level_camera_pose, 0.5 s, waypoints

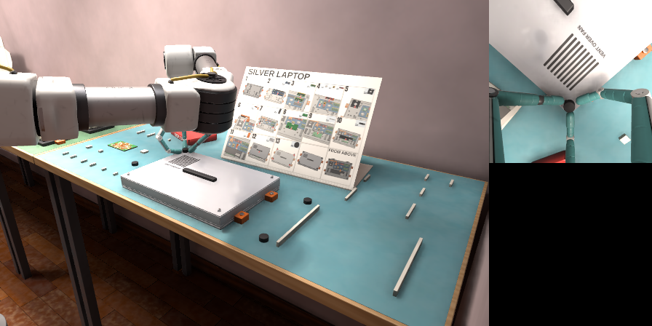R -182 403 998, 0 100 0, -93 0 37, 24, tips 0 -19 166, 15 9 167, -16 9 167. Base. Camera 418, 0 39 92, 100 1 0
R454601500500600500407500537024t500500500i500500500m500500500 B500500500

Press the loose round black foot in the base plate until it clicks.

R455597500500600500407500537028t500499502i503501501m498502501
